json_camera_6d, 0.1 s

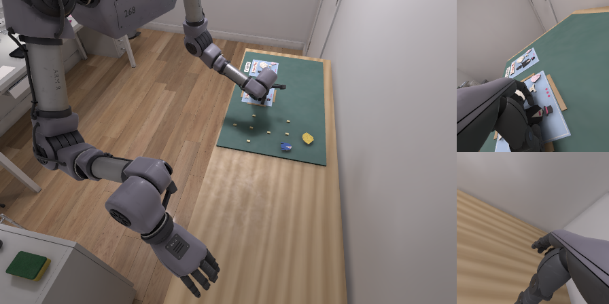R -82 247 582, -3 61 79, 84 44 -31, 96, tips 15 -12 123, 26 105 124, 5 106 125, -16 106 122, -40 102 103. L 168 -266 1255, -3 62 79, -1 79 -62, 23, tips 15 -20 108, 23 -72 109, 5 -44 74, -11 -40 66, -27 -37 59. Base. Camera 1654, 3 -61 -79
{"right": {"position": [-0.082, 0.247, 0.582], "rotation": [0.535, -0.658, 0.530, 0.844, 0.438, -0.308], "gripper": 0.096, "thumb": [0.015, -0.012, 0.123], "index": [0.026, 0.105, 0.124], "middle": [0.005, 0.106, 0.125], "ring": [-0.016, 0.106, 0.122], "little": [-0.040, 0.102, 0.103]}, "left": {"position": [0.168, -0.266, 1.255], "rotation": [0.999, 0.030, 0.017, -0.013, 0.788, -0.616], "gripper": 0.023, "thumb": [0.015, -0.020, 0.108], "index": [0.023, -0.072, 0.109], "middle": [0.005, -0.044, 0.074], "ring": [-0.011, -0.040, 0.066], "little": [-0.027, -0.037, 0.059]}, "base": [0.000, 0.000, 0.000]}

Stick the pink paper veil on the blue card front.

{"right": {"position": [-0.082, 0.247, 0.582], "rotation": [0.535, -0.658, 0.530, 0.844, 0.439, -0.308], "gripper": 0.096, "thumb": [0.015, -0.012, 0.123], "index": [0.026, 0.105, 0.124], "middle": [0.005, 0.106, 0.125], "ring": [-0.016, 0.106, 0.122], "little": [-0.040, 0.102, 0.103]}, "left": {"position": [0.168, -0.269, 1.251], "rotation": [0.999, 0.030, 0.017, -0.013, 0.788, -0.616], "gripper": 0.023, "thumb": [0.015, -0.020, 0.108], "index": [0.023, -0.071, 0.109], "middle": [0.005, -0.044, 0.074], "ring": [-0.011, -0.040, 0.066], "little": [-0.027, -0.037, 0.059]}, "base": [0.000, 0.000, 0.000]}
